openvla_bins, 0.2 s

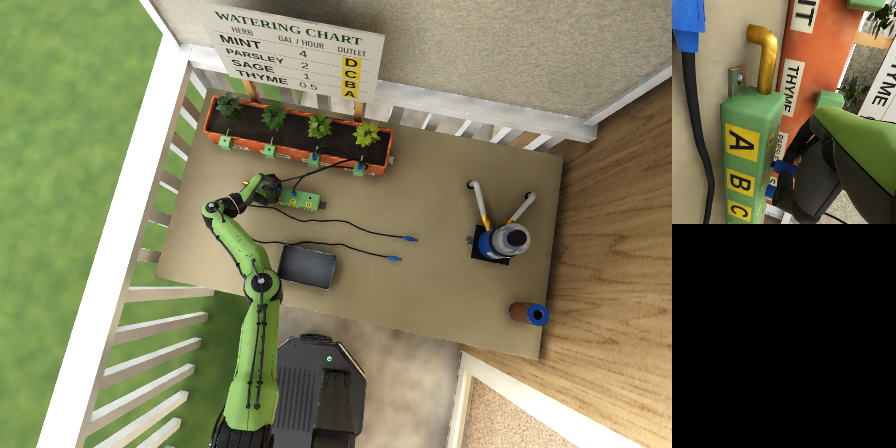R -168 -104 1212, 91 11 40, 6 -99 14, 0, tips 16 36 106, 18 57 108, 6 45 62, -10 43 55. Base. Camera 1234, -1 -16 -99

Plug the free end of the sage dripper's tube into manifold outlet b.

128 129 131 128 128 125 0 128 128 128 128 128 128 128 128 128 128 128 128 128 128 128
